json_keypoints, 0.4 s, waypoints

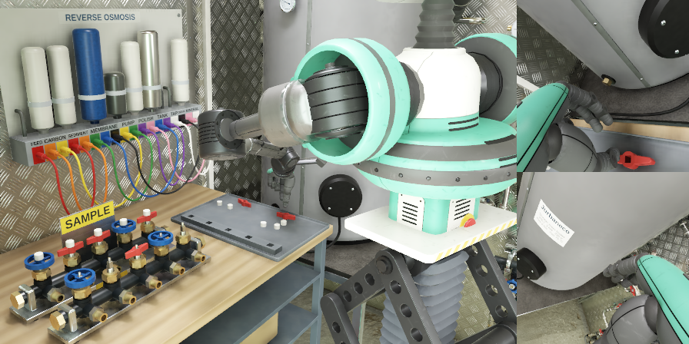R 264 -355 486, -1 0 -100, 88 -48 -1, 96, tips 15 -12 123, 21 106 124, 4 106 125, -13 107 122, -28 104 102. L 525 -95 55, 11 -5 -99, -80 59 -11, 27, tips 15 -27 124, 24 -69 125, 6 -69 125, -10 -40 65, -21 -39 59. Base. Camera -505 753 597, 77 -56 -32, -58 -81 1
{"right": {"points": [265.6, -355.4, 606.0, 213.3, -327.3, 486.7, 315.3, -382.6, 485.3], "thumb": [15.0, -12.0, 123.1], "index": [21.1, 105.7, 124.2], "middle": [4.0, 106.3, 125.3], "ring": [-12.5, 106.7, 121.6], "little": [-28.2, 104.4, 102.2]}, "left": {"points": [512.7, -89.5, 174.5, 506.6, -81.5, 52.7, 544.0, -109.1, 58.0], "thumb": [15.2, -27.0, 124.1], "index": [23.8, -68.8, 125.4], "middle": [6.0, -68.7, 125.0], "ring": [-9.8, -40.0, 65.5], "little": [-21.2, -38.8, 59.3]}, "base": [0.0, 0.0, 0.000]}

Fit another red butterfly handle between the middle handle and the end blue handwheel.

{"right": {"points": [265.7, -355.2, 606.0, 213.4, -327.1, 486.7, 315.4, -382.4, 485.3]}, "left": {"points": [508.5, -86.9, 179.3, 501.1, -70.2, 58.9, 522.7, -105.4, 59.8], "thumb": [15.3, -31.5, 123.4], "index": [23.3, -65.2, 125.1], "middle": [6.1, -66.9, 124.5], "ring": [-9.9, -40.2, 65.4], "little": [-21.2, -39.3, 59.4]}}
